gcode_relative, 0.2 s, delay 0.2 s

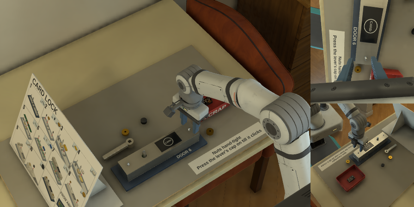R 548 97 902, -1 0 -100, 95 32 -1, 40. Camera -289 591 2261, 56 -25 -79, -45 -89 -3

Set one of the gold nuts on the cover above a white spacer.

G91 G1 X1.2 Y-24.1 Z-25.9 A-0.2 B0.0 C2.6 S39.8
